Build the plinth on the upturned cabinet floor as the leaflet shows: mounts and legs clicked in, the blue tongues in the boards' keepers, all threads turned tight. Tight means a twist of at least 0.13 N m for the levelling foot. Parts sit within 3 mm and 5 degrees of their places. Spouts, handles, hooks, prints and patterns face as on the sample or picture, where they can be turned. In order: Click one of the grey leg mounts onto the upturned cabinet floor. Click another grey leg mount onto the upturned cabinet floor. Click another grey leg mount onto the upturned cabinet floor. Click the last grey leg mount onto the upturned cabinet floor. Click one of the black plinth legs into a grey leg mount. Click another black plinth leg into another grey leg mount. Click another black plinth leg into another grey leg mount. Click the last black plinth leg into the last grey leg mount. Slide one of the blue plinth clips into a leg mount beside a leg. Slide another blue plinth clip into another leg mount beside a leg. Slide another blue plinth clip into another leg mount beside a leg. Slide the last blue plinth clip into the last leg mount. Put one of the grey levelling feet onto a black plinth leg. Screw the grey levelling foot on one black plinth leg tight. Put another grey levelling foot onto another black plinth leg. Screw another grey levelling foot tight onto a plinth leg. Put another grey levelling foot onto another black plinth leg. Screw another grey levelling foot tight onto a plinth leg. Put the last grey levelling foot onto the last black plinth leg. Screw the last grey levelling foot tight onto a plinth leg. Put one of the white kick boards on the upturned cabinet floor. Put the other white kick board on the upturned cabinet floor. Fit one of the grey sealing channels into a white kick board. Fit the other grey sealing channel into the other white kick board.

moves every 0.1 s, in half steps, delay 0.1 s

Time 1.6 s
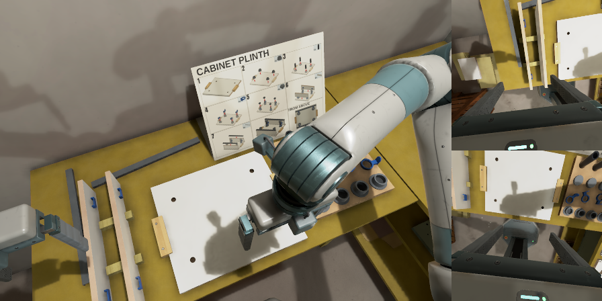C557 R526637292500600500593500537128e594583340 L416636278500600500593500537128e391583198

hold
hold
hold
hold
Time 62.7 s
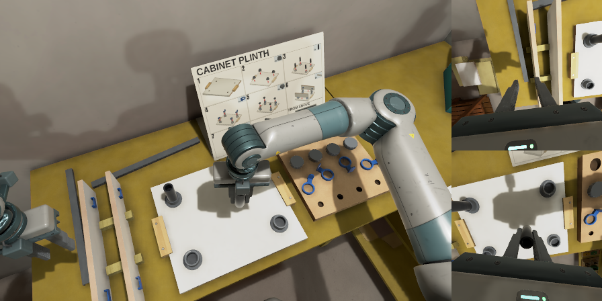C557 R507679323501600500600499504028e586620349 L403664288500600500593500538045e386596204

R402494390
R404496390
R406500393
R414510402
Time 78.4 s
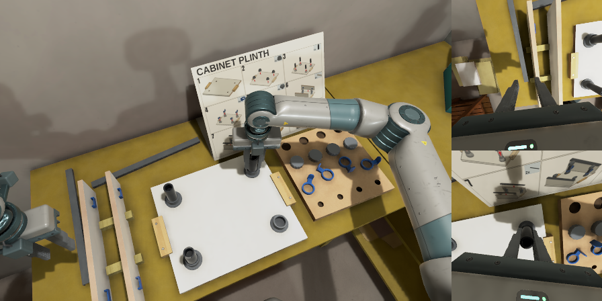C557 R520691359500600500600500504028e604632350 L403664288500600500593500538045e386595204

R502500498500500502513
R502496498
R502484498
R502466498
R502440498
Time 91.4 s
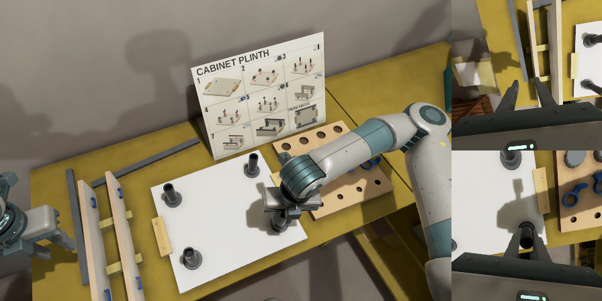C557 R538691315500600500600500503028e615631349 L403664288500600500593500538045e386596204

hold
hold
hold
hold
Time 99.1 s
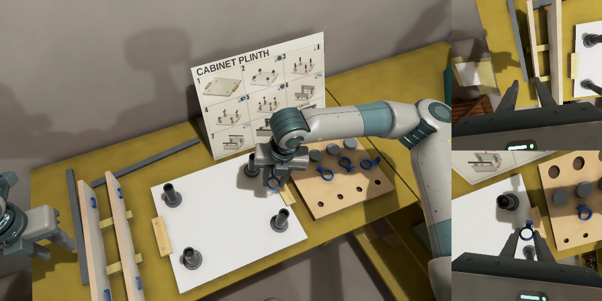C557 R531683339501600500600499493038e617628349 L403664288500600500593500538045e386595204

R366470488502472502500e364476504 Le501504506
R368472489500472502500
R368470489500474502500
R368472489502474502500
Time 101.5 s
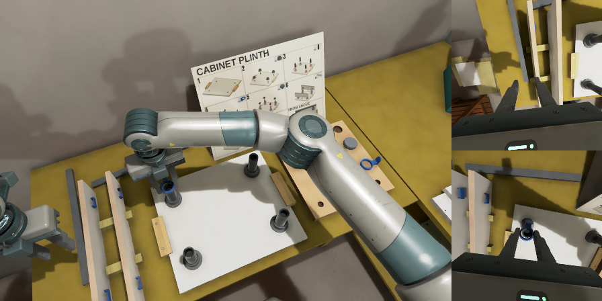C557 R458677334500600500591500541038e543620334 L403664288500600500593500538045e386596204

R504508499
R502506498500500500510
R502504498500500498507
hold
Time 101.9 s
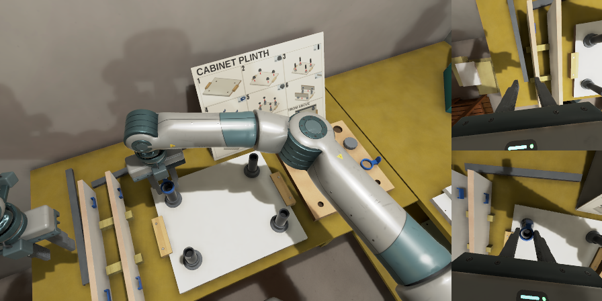C557 R458677334500600500591500541038e543620334 L403664288500600500593500538045e386596204

R504504499500500500500
hold
R504504499
hold
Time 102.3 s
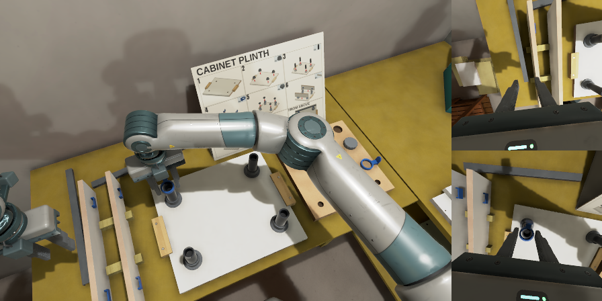C557 R458678334500600500591500541045e542620334 L403664288500600500593500538045e386596204

R503488496
R503480496
R503474496
R502474498
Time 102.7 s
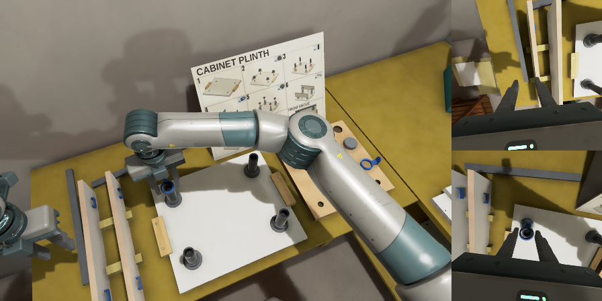C557 R458677334500600500591500541045e543620334 L403664288500600500593500538045e386596204

hold
hold
R502494498
R504496499500500500488
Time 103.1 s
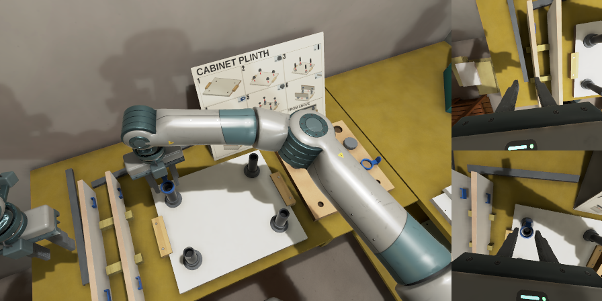C557 R458674334500600500591500541045e542618333 L403664288500600500593500538045e386596204

hold
hold
hold
R502500498
R502508498
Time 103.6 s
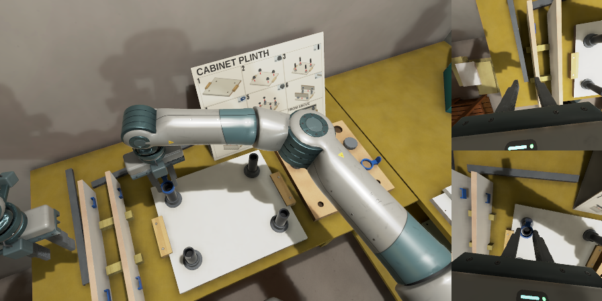C557 R458674334500600500591500541033e542618333 L403664288500600500593500538045e386596204

R502520498
R502532498
R502546498
R502570500
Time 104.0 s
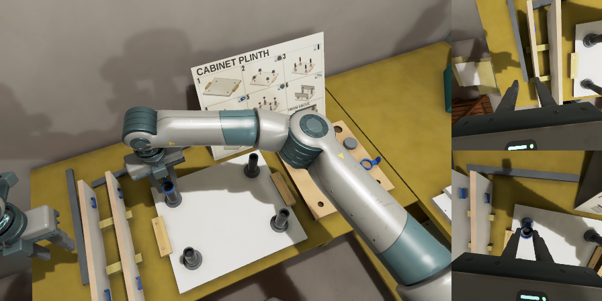C557 R458675334500600501591500541033e543619334 L403664288500600500593500538045e386595204

R502582500
R502584498
R502578498
R502572498
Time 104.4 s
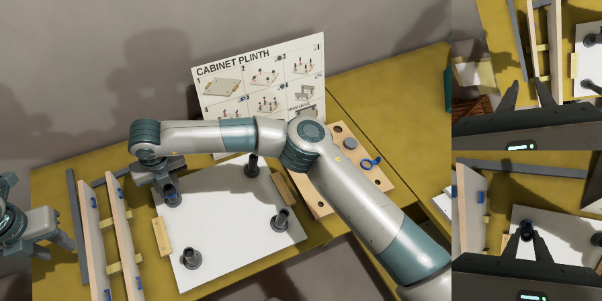C557 R458687334500600500591500541033e543626334 L403664288500600500593500538045e386596204

R500566498
R500562498
R500554498
R502554498
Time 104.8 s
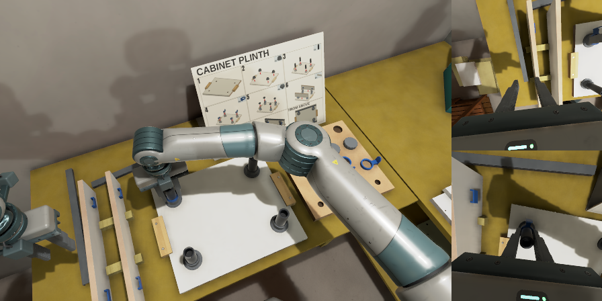C557 R458691334500600501591500541033e543628334 L403664288500600500593500538045e386596204

hold
hold
hold
hold
R500528498
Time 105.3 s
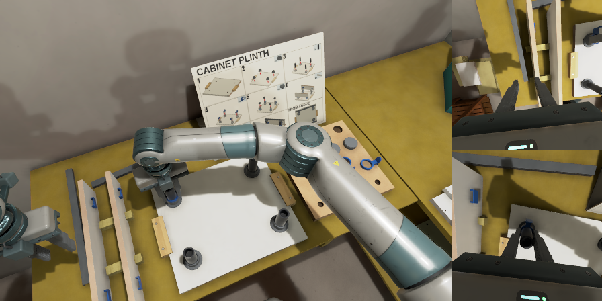C557 R458691334499600501591500541033e543628334 L403664287500600500593500538045e386596205

R500502498498500500525
R500488498
R500472498
R505434497
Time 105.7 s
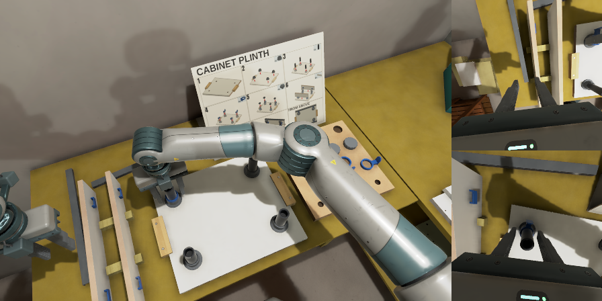C557 R457692334500600500591500541058e543629334 L402665288500600500593500538045e386596205

R507410495
R511410498
R518420502
R543440509
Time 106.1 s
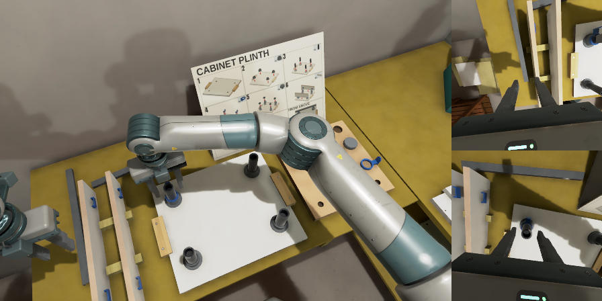C557 R458679334499600500591500541058e543622334 L403664288500600500593500538045e386596204

R576456516
R608472522
R627484527
R637496529
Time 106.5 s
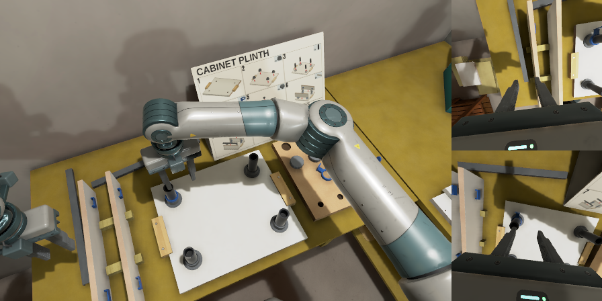C557 R470672337499600501591501541058e553617339 L403664288500600500593500538045e386596204

R639502529
R639506527
R641508527
R641508527
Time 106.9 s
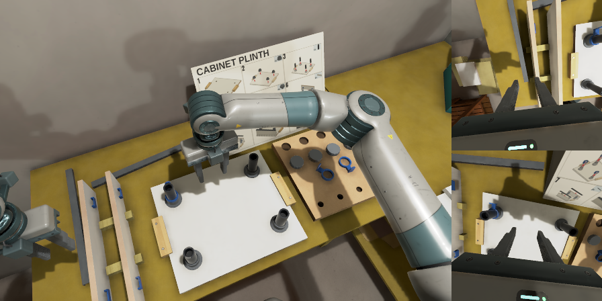C557 R492672342499600501591501541058e574618347 L403664288500600500593500538045e386596204

R641508529
R641506529
R641506529
R639506529
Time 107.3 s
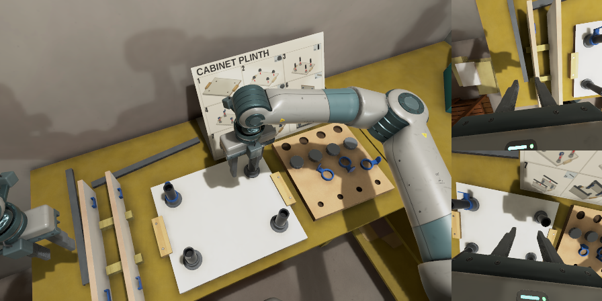C557 R515673347499600500591501541058e597621350 L403664288500600500593500538045e386596204

R639508529
R639508529
R641508527
R641506527
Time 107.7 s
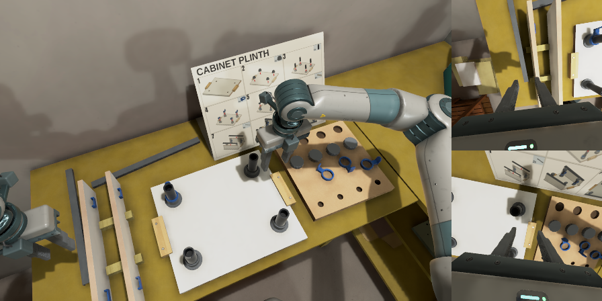C557 R537675352499600500591501541058e619623348 L403664288500600500593500538045e386596204

R641506527
R639506529500500498500
R639506529e617504449
R639508529
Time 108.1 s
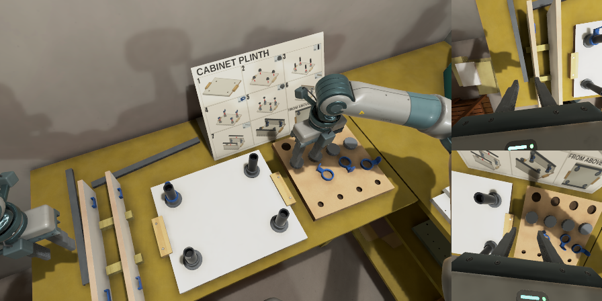C557 R560676357499600500591501541058e640626342 L403664288500600500593500538045e386596204

R639508529
R637512529
R633518528
R614526522
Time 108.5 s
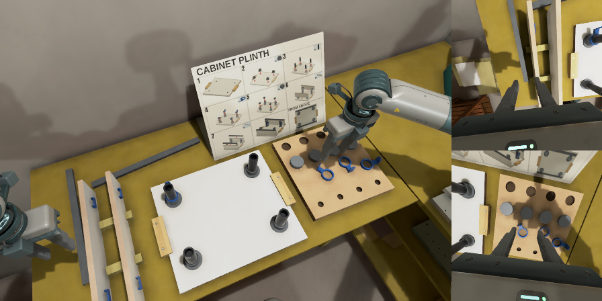C557 R583678362499600500591500541058e659627332 L403664288500600500593500538045e386596204

R590534517
R557536512
R530534504
R510522500
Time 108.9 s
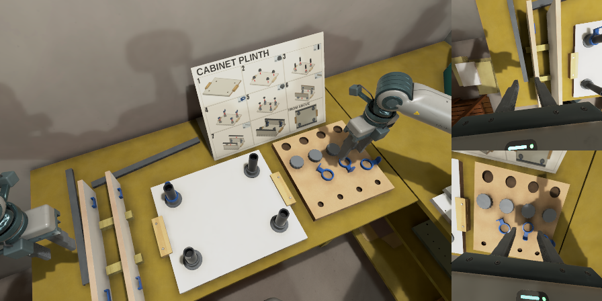C557 R596683365499600500591500541058e670629324 L403664288500600500593500538045e386596204

R504512499
hold
R500500498
hold
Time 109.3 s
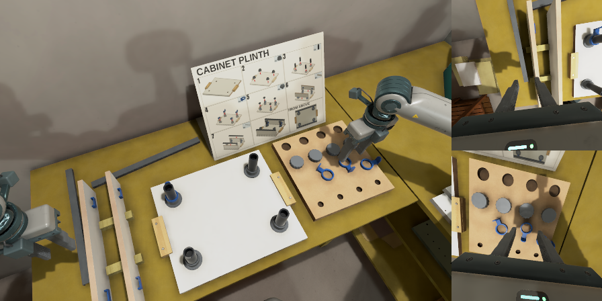C557 R597686365500600500591500541058e671630323 L403664288500600500593500538045e386596204

hold
R500510498
R500524498e498502502
R500542498
R500554498
R500552498
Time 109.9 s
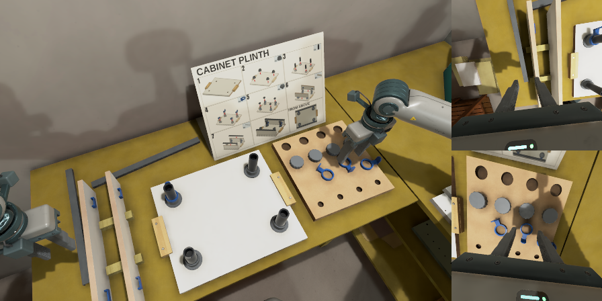C557 R597690365500600500591500541058e671631323 L403664288500600500593500538045e386596204

R500542498
R500524500
hold
hold
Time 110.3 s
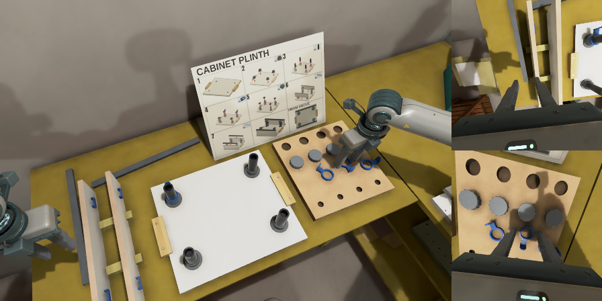C557 R597696365500600500591500541058e671633323 L403664288500600500593500538045e386596204

R500498498500500500460
R500498498500500500460
R500498498500500500460
R500498498500500500490
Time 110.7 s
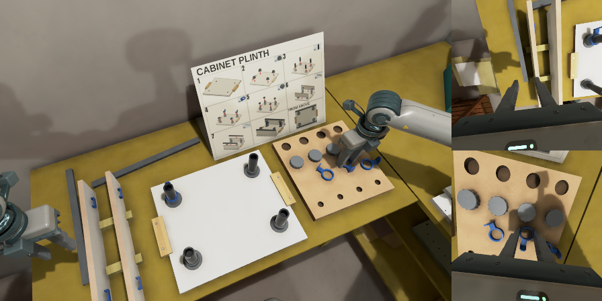C557 R597697365500600500591500541038e671633323 L403664288500600500593500538045e386596204

R500498498500500500490
R500498498500500500490
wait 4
R500484498
R498468498
R486440489
R470420479500498500500
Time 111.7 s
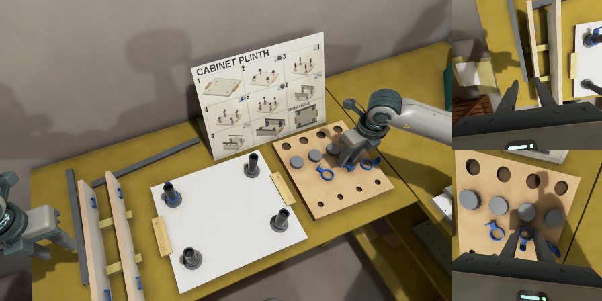C557 R597695365500600500591500541038e671633323 L403664288500600500593500538045e386596204

R443412461
R419418446e448470542 Le501500506
R399436434500498500500e430474553
R388456428e419474557
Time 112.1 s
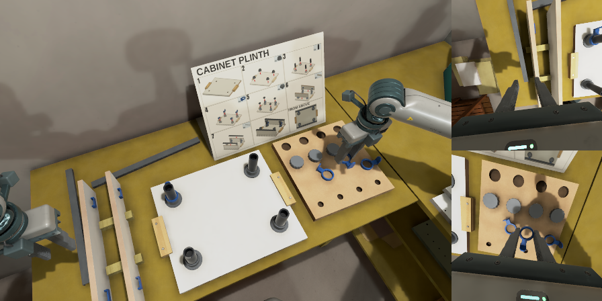C557 R589682360500600501591500542038e667629327 L403664288500600500593500538045e386596204

R381470422498498500500
R379478422498496500500
R378484419
R377484421
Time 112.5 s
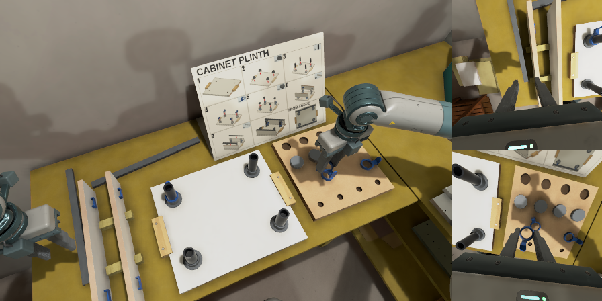C557 R570676348501600501590499543038e652625336 L403664288500600500593500538045e386596204

R378484419500498502500
R377484421e370480544
R378484419500498502500
R378484419
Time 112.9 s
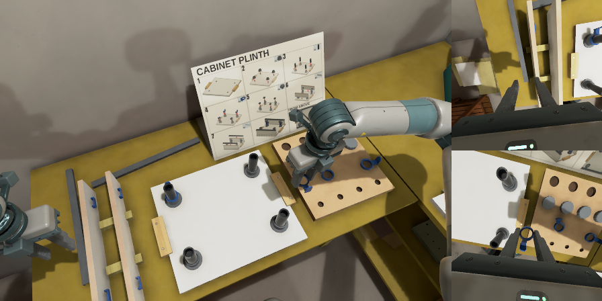C557 R550674336501600501590499544038e632623345 L403664288500600500593500538045e386596204

R380484420500496502500
R379486422
R379486422e352480506
R379484422500498502500e353478498
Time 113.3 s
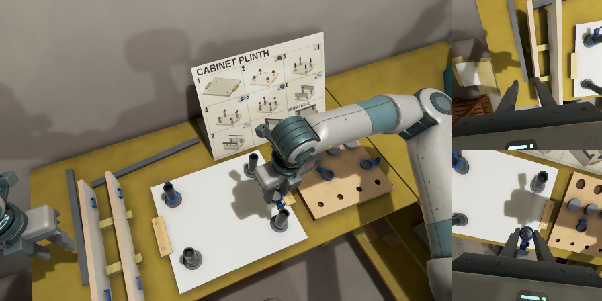C557 R527671321501600500589499545038e602618350 L403664288500600500593500538045e386596204

R379484422e351476487
R380484420500496502500e353480480
R380486420e357482472
R379486422e360484465
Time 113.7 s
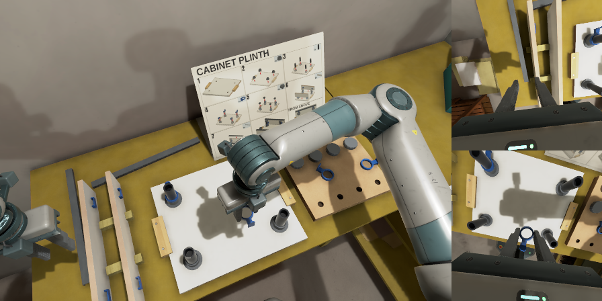C557 R509669310501600500589499546038e583615348 L403664288500600500593500538045e386596204

R379490422500498502500e358484454
R379496422
R390512428500498502500
R405526437500498502500
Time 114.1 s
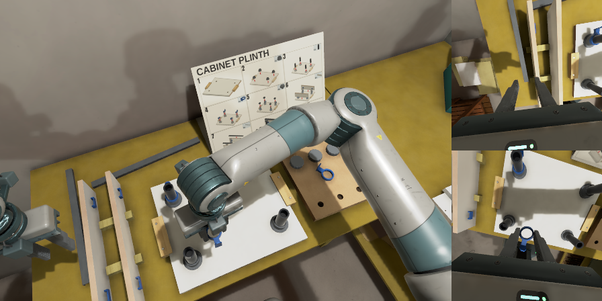C557 R489668298501600500588499547038e560612342 L403664288500600500593500538045e386596204

R436536456
R464536476
R488526489
hold
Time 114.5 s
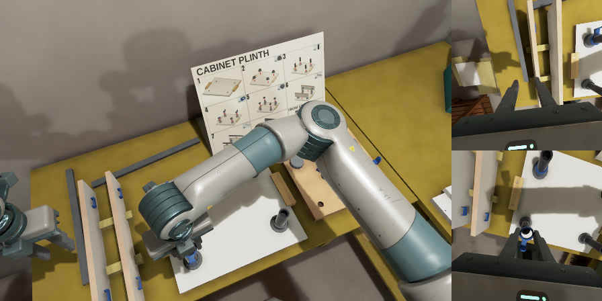C557 R476673290501600500588499548038e547614335 L402664288500600500593500538045e386596204

hold
hold
hold
hold
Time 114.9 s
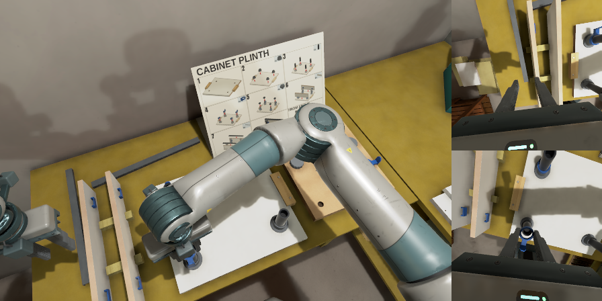C557 R476675289500600500588500548038e546615335 L403664288500600500593500538045e386596204

hold
R504498501
hold
R504498499
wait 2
R502502498500498500500
R502508500500496500500
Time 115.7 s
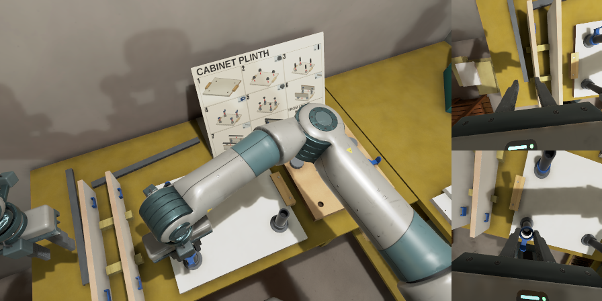C557 R476675289500600500588500548038e546616336 L403664288500600500593500538045e386596204

R502516500500494500500
R502518498
R504518499
R502516498
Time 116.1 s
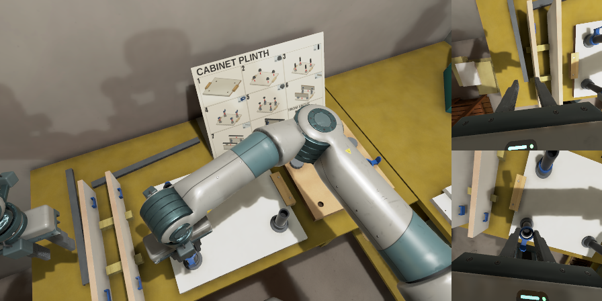C557 R476677289500600500586500550038e546617336 L403664288500600500593500538045e386596204

R502508498
R502502498500500500510
R502500498500500500507
hold
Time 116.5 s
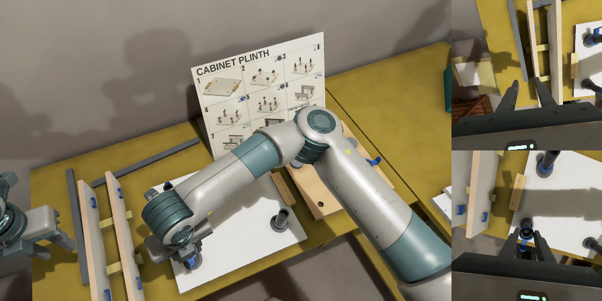C557 R476678289500600500586500551048e546618336 L403664288500600500593500538045e386596204

R502488498
R504480499
R504474499
R504474499
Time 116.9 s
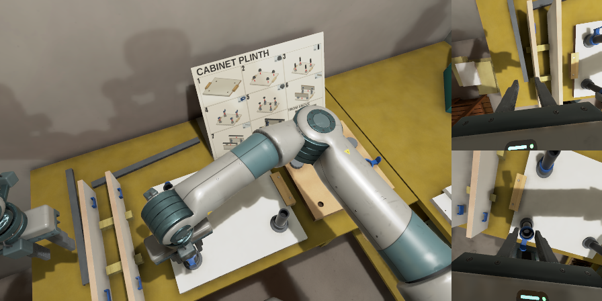C557 R476677289500600500586500551045e546617336 L403664288500600500593500538045e386596204

R502480498
hold
R502494498
R502498498500500500488
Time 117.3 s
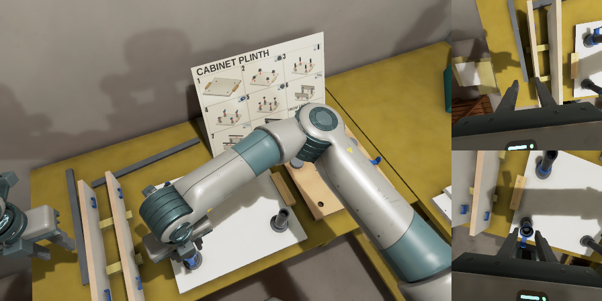C557 R476674289500600500586500551045e546615336 L403664288500600500593500538045e386596204

hold
hold
hold
hold
R502508498
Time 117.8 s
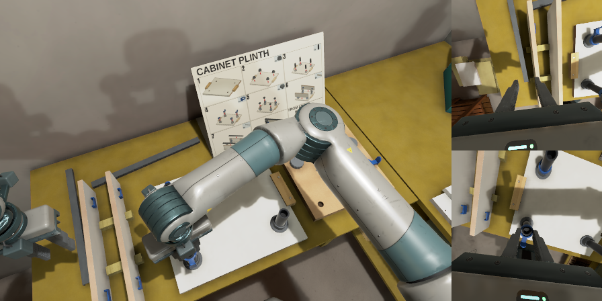C557 R476674289500600500586500551033e546615335 L403664288500600500593500538045e386596204

R502518498
R502530498
R504540501
R504558501
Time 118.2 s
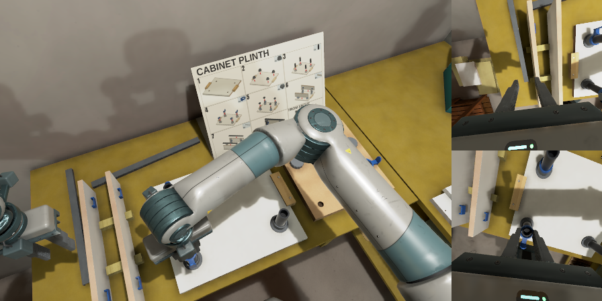C557 R476676289500600500586500551033e546616336 L403664288500600500593500538045e386596204

R504574501
R504576499
R504572499
R504564499
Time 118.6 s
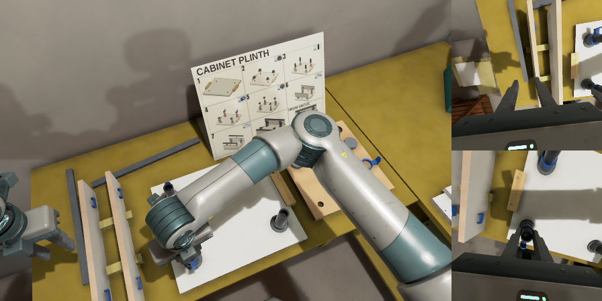C557 R476686289500600500586500551033e546622336 L403664288500600500593500538045e386596204

R504558499
R504552499
R504546499
R504546499
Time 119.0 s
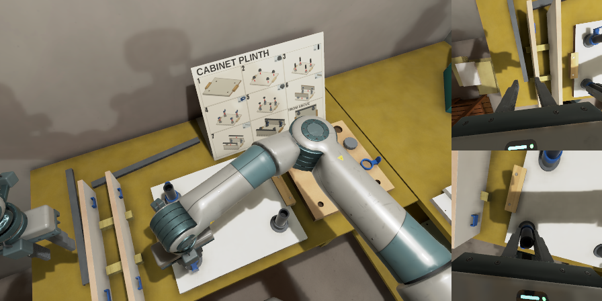C557 R476691289500600500586500551033e546626336 L403664288500600500593500538045e386596204

hold
hold
hold
hold
R504522499
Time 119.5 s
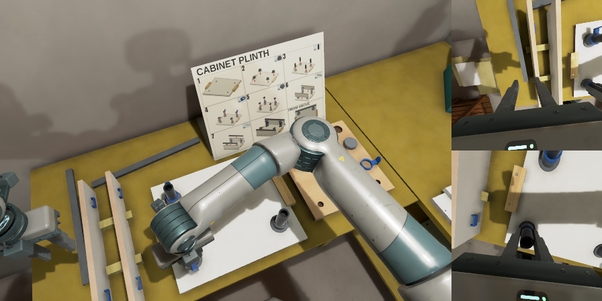C557 R476691289499600501586500551033e546626336 L403664288500600500593500538045e386596205

R504502499498500500525
R504486499
R504468499500500500500
R504430499
